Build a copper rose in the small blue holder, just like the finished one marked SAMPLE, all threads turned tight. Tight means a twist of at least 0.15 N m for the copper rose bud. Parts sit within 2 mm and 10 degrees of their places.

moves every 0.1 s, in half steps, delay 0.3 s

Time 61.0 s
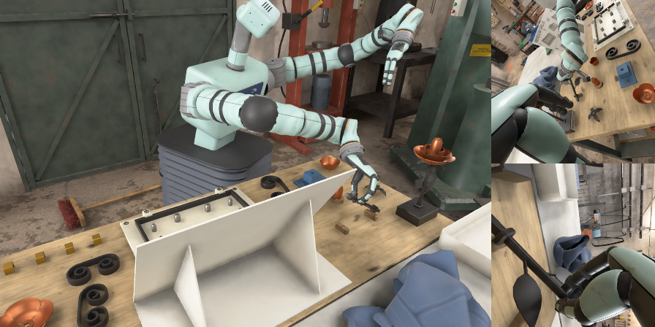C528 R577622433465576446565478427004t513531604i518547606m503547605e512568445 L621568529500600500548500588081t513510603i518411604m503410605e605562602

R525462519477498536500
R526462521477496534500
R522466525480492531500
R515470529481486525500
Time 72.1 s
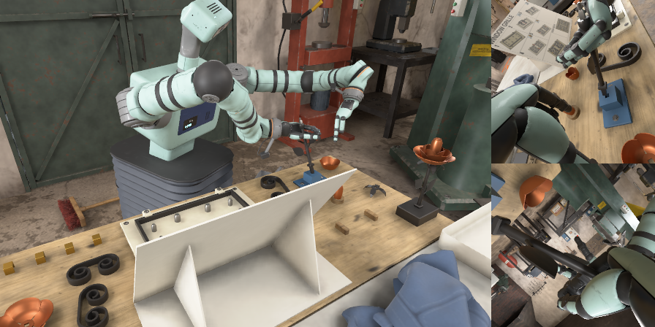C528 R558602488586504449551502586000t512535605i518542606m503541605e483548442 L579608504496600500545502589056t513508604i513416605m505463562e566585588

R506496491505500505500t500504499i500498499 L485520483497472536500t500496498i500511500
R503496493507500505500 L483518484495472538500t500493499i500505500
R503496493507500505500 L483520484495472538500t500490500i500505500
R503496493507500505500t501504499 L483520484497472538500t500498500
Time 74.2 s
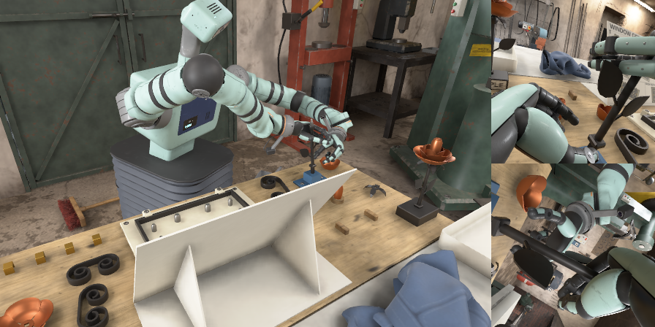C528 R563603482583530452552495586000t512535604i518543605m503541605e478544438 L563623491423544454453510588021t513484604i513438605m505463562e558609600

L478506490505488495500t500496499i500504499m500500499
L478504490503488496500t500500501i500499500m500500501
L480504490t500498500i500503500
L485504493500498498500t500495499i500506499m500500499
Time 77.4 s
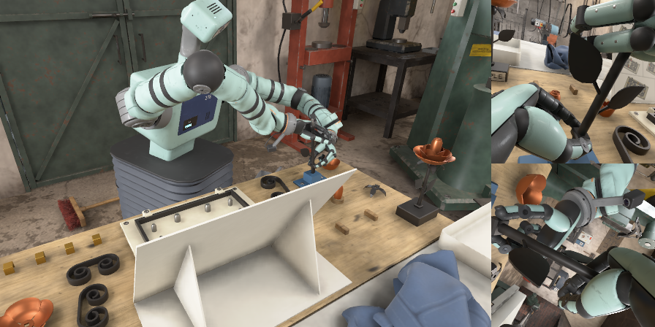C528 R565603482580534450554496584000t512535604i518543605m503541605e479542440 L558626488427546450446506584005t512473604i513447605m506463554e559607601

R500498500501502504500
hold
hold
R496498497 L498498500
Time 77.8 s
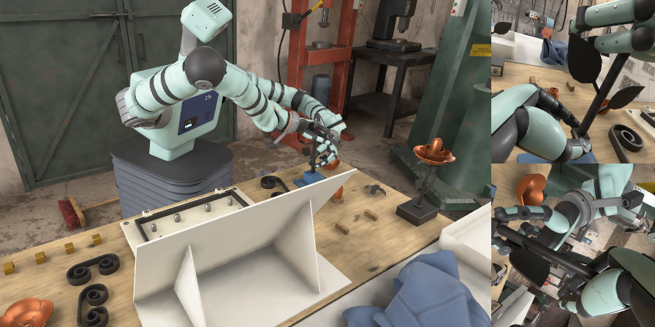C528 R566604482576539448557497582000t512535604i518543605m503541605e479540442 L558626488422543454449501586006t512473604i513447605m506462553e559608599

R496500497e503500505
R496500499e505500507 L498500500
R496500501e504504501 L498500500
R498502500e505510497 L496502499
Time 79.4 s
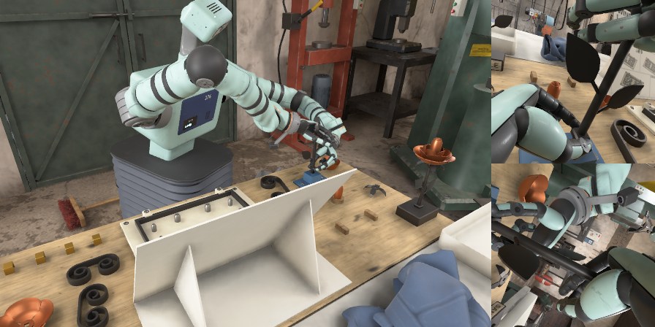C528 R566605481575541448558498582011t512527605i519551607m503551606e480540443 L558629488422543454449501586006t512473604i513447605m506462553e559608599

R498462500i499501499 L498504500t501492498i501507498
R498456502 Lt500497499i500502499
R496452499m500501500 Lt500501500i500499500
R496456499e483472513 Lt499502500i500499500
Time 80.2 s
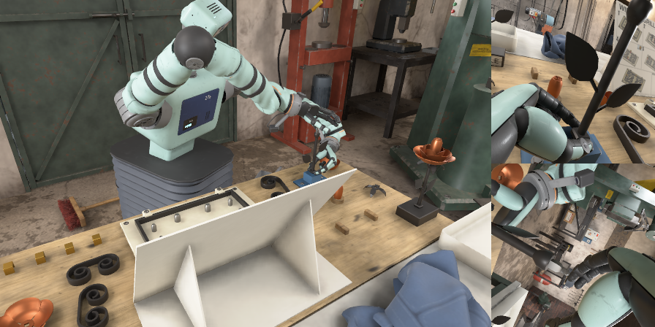C528 R566590482575540448557498582050t513508604i518570605m504570605e473530445 L558632488422543454449501586008t513474604i513445605m506462553e558610599

Lt500511500i500496500m500502506
Lm500501506
Lt500501500m500500505
Lt500498500
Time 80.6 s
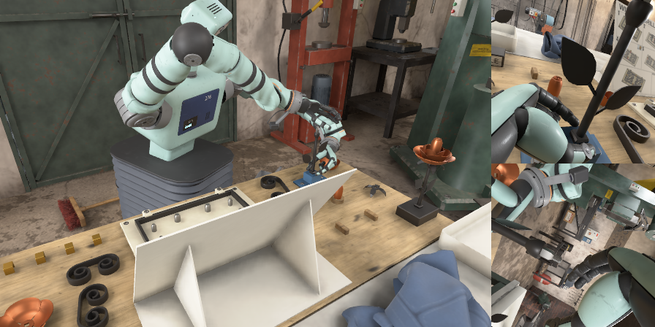C528 R566589481575541448558498582050t513508604i518570605m504570605e472529446 L558632488422543454450501586018t513481604i513439605m506463555e558611599

R496494501 L500496502m500500503
R491484502 L505492505
R485474503 L513488509
R477464504502504500500 L522482514
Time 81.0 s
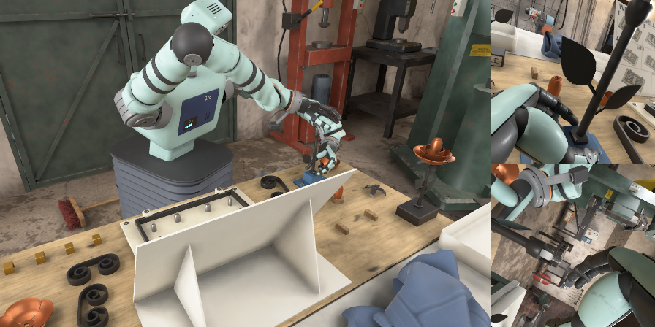C528 R566589482575541448558498582050t513508604i518570605m504570605e472529446 L558632488422543454450501586021t513484604i513439605m506464561e558611599

R466456497508508502500 L531478518
R446456483515512505500 L539476522501500496500
R428460463522520510500e432480460 L546476523504502491500i500499500
R413466446530526514500e422502432 L559478524508506479500
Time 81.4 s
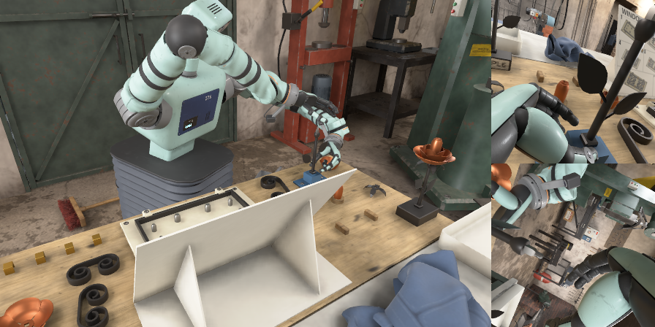C528 R563583482574541447559497581050t513508604i518570605m504570605e469525447 L563629491422543454449501586020t513483604i513439605m506464562e558610600

R405470435534530515500e411514425 L571480522510510467500
R400474429536532515500e404526428 L582482520515514456500
R400474429535532517500e399534433 L588484511519514447500
R400474429535532517500e397540445 L584484488519514443500
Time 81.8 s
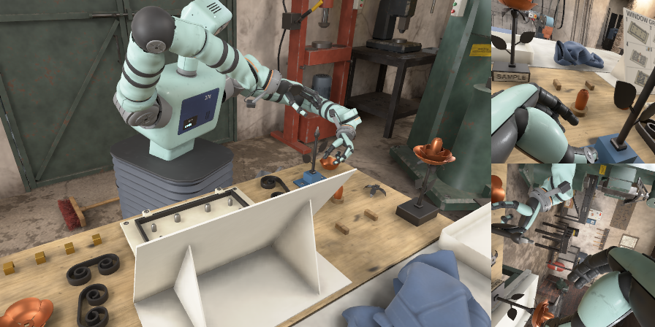C528 R546575473562557446572487568050t513508604i518570605m504570605e454521438 L575625497427554459453503588020t513483604i513438605m506464562e560605600

R400474429535532517500e397548453 L573484461519516443500
R400474429535532517500e399556462 L553484435517516442500
R398474427535532517500e401556475 L535486415518514440500
R398474427535532517500e407558484 L518488408517514442500
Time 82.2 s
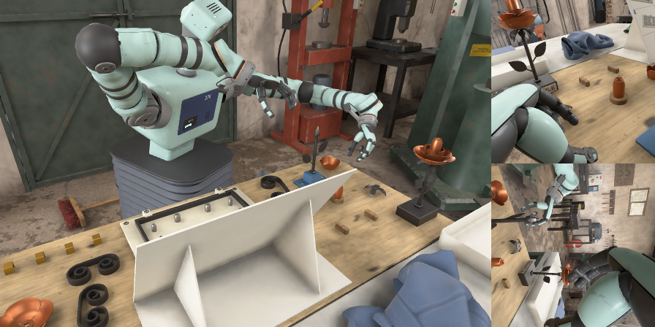C528 R524571457541577452587481545050t513508604i518570605m504570605e430528424 L595624497450583475465507594020t513483604i513438605m506464562e564596590

R398474429537534517500 L505488413516512450500
R400476429537532517500 L499492435511508463500
R402474430535532517500 L498494459505506474500
R407474435531530518500 L498496481503502486500
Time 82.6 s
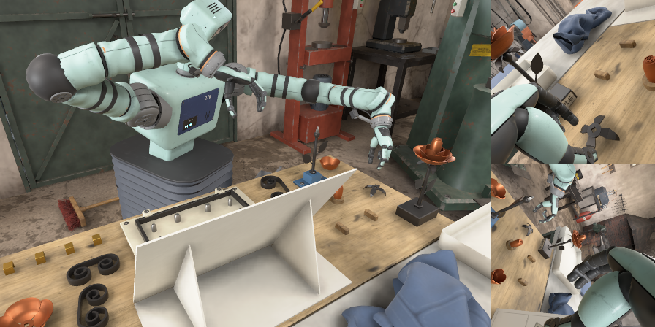C528 R501566442521592468597484518050t513508604i518570605m504570605e407541417 L604622479486599492480505598020t513483604i513438605m506464562e566589568

R417478443528526516500
R439484458522520512500
R461488472515514509500
R480492488
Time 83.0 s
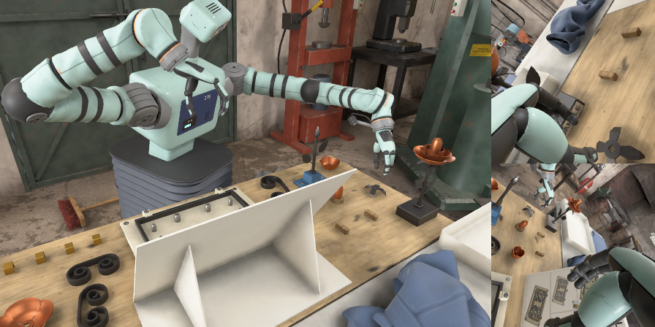C528 R479561427506599491600494492050t513508604i518570605m504570605e391552418 L605621472500600497484503599020t513483604i513438605m506464562e565586559

hold
R500496502500502502500
hold
hold
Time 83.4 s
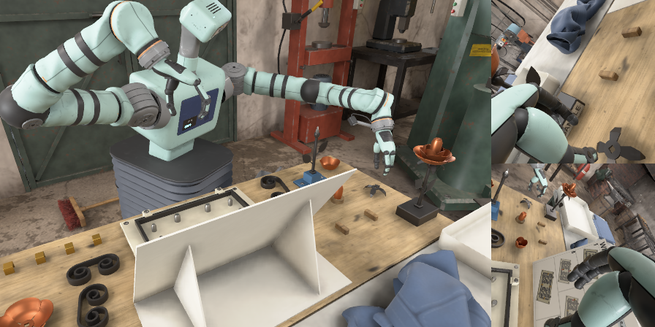C528 R472560422501600500599499484050t513508604i518570605m504570605e387556419 L605622471501600497483503599020t513483604i513438605m506464562e565586559

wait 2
R499496504 L499498504
R501496506
hold
L499496504
hold
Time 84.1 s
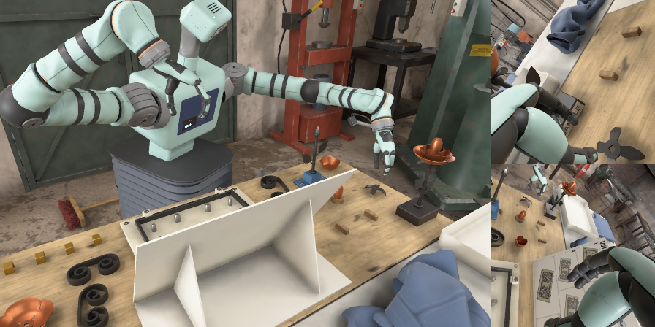C528 R472560422500600500599500483050t513508604i518570605m504570605e387556419 L605622472501600497483503599020t513483604i513438605m506464562e565586559

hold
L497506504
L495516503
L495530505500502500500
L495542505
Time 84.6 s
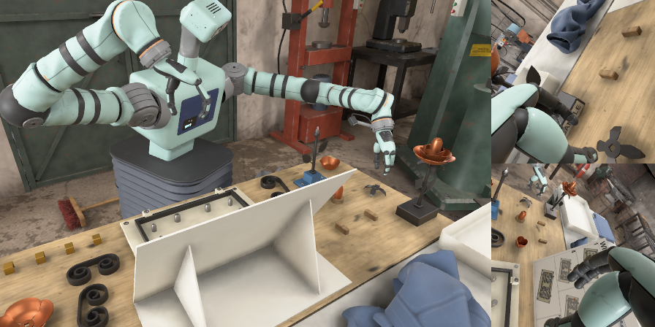C528 R472560422500600500599500483050t513508604i518570605m504570605e388556419 L605622472501600497483503599020t513483604i513438605m506464562e565586559

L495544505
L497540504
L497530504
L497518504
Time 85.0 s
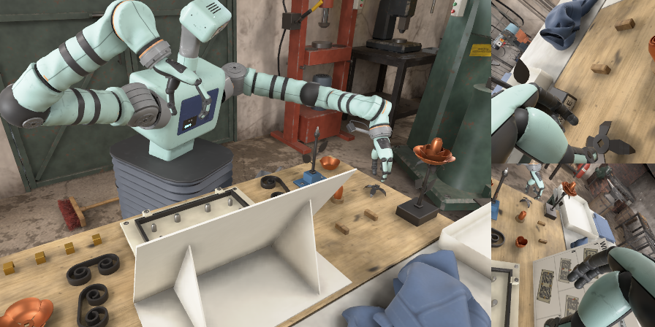C528 R472560422500600500599500483050t513508604i518570605m504570605e388556419 L604629472501600497484503599020t513483604i513438605m506464562e564590560

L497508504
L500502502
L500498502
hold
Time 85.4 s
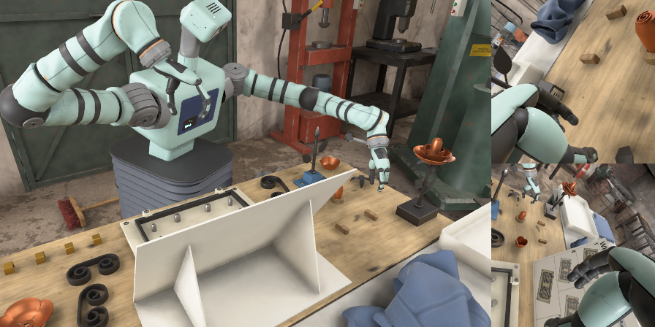C528 R472560422500600500599500483050t513508604i518570605m504570605e388556419 L604636472501600497484503599020t513483604i513438605m506464562e564594560

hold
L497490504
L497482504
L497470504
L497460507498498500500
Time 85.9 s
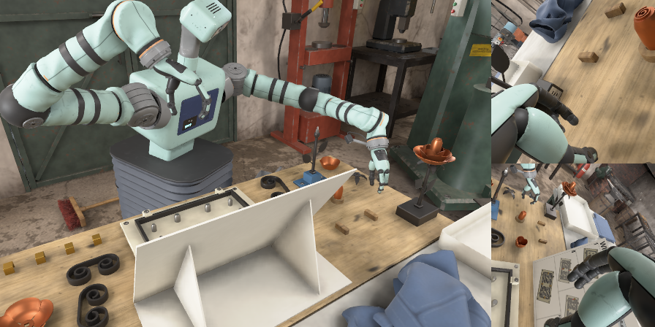C528 R472560422500600500599500483050t513508604i518570605m504570605e388556419 L604637472501600497484503599020t513483604i513438605m506464562e564595560

L491456523498490500500
L483458544500480500500e515470558
L475462564500468500500
L468468579500460502500
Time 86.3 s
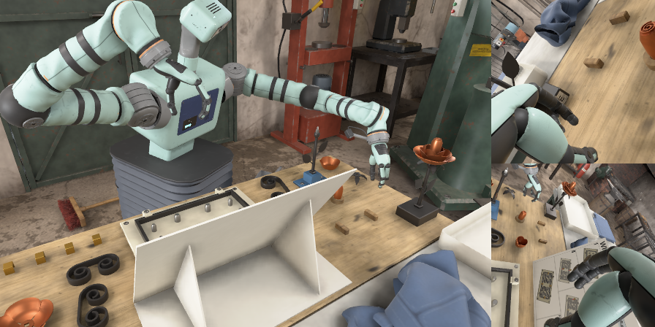C528 R472560422500600500599500483050t513508604i518570605m504570605e388556419 L604631473501600496484504599020t513483604i513438605m506464562e564592561

L469478573500464502500
R498498502 L479486553500472502500
L488492530502484502500
hold
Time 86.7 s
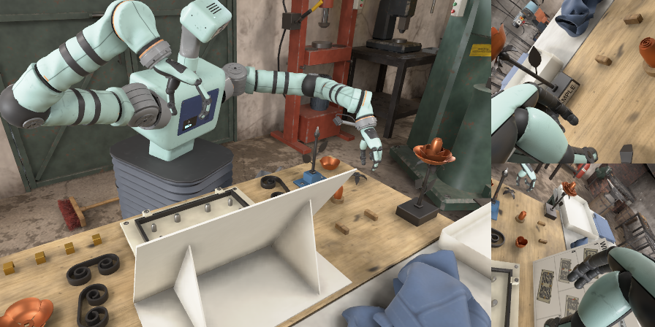C528 R472560422500600500599500483050t513508604i518570605m504570605e388556419 L599624486502600496462504592020t513483604i513438605m506464562e567585579

hold
L500496502500500500500
hold
hold
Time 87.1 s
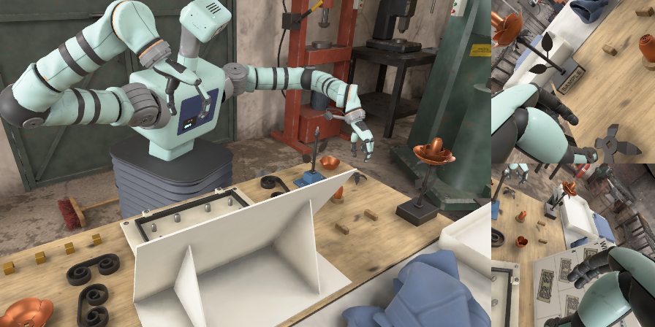C528 R472560422500600500599500483050t513508604i518570605m504570605e388556419 L596622493502600497450504586020t513483604i513438605m506464562e566582587

L498506502
L498516500
L498530500500502500500
L498540500
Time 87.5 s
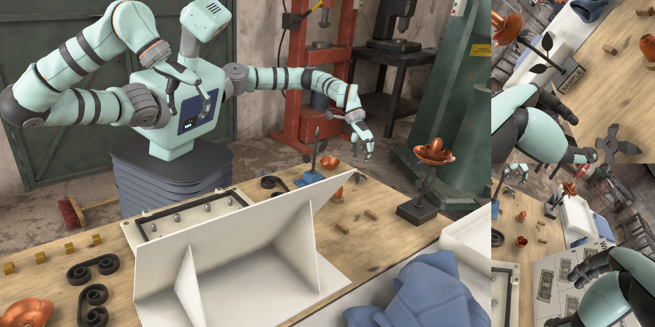C528 R472560422500600500599500483050t513508604i518570605m504570605e388556419 L596622493502600497449504586020t513483604i513438605m506464562e566582587

L498544498
L498540500
L498530502
L498520502
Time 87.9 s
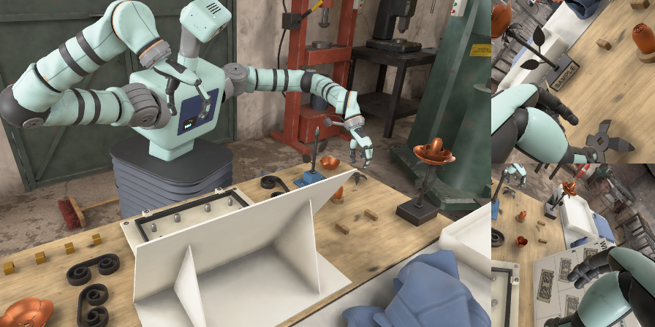C528 R472560422500600500599500483050t513508604i518570605m504570605e388556419 L596629493502600497450504587020t513483604i513438605m506464562e566585587

L498510502
hold
hold
Lt500499500
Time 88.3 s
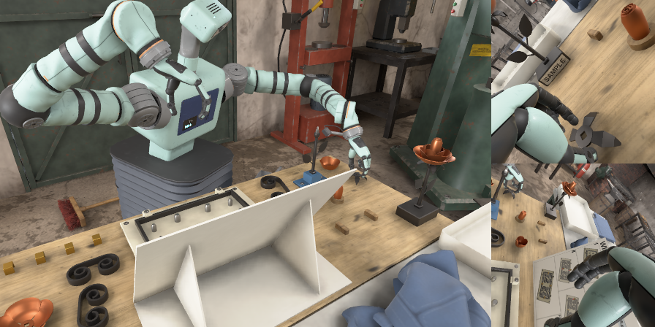C528 R472560422500600500599500483050t513508604i518570605m504570605e388556419 L596636492502600497450504587020t513483604i513438605m506464562e566589586

Lt500495500i500504500
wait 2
Lt500496500i500504500
Lt500496500i500504500
hold
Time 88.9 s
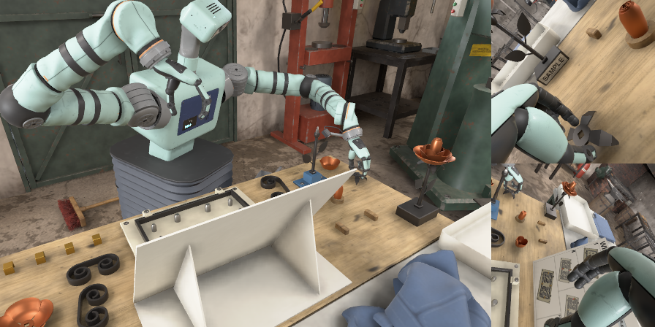C528 R472560422500600500599500483050t513508604i518570605m504570605e388556419 L595637492502600497450504587016t513480604i513440605m506464562e566589586

Lt500501500i500500501
L500498502t500497499i501503499m500500499
Lm500500498
Lt500495499i500505499m500500497
hold
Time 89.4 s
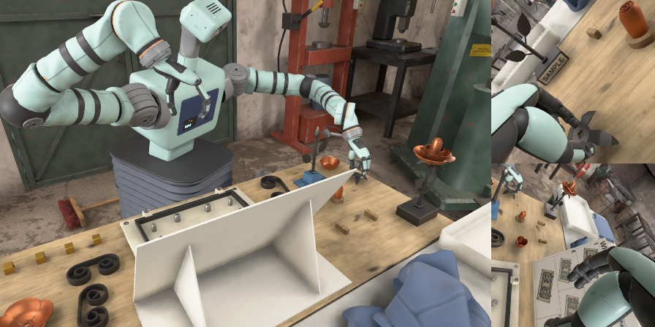C528 R472560422500600500599500483050t513508604i518570605m504570605e388556419 L595637492502600497450504587012t513477605i513443606m506464562e566589586

Lm500500498
Lm500500498
L498490502i501504499
L498478502
